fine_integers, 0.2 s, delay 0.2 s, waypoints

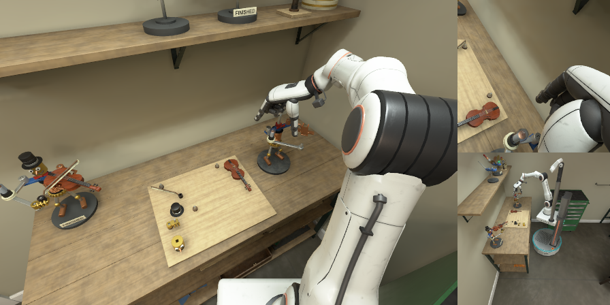R 667 -24 312, 8 5 -100, 52 85 8, 97, tips 21 -16 175, 22 143 178, 9 62 107, -14 57 94, -30 55 84. Base. Head 0 45. Camera 23 156 803, 71 0 -71, 0 -100 0
66732,-2357,31160,8319,29658,1074,9719,2149,-1627,17504,2190,14271,17802,885,6173,10700,-1437,5713,9352,-3023,5542,8443,0,0,0,-10,7866

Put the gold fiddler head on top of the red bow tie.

65616,-94,31902,9972,29218,984,8208,2152,-263,17722,2167,13327,17818,835,6181,10558,-1456,5720,9261,-2960,5582,8395,40,-18,1,-7,7859
